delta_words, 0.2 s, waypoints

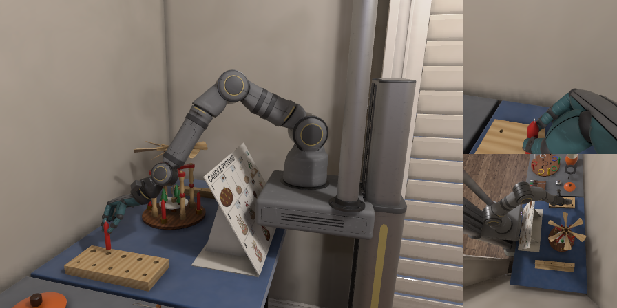R -343 435 867, -32 79 -52, -85 -1 52, 2, tips 13 28 105, 13 50 106, 6 37 54. Base. Camera 537, 0 25 97, 100 0 0

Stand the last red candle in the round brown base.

R right 10 up 100 away 60 tipnear 1 cw 1 close 2t501510497i502491497m500501498 B501499500
